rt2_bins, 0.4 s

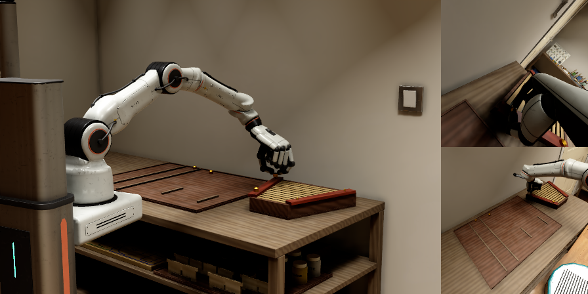R 783 -286 893, 0 0 -100, 4 -100 0, 2, tips 24 49 155, 26 81 157, 9 64 89, -14 61 79, -31 59 72. Base. Camera -1330 -1187 1414, 87 47 -18, 47 -88 0

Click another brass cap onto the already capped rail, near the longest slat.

0 128 127 127 128 128 128 255 128 128 128 128 128 128 128 128 128 128 128 128 128 128 128 128 128 128
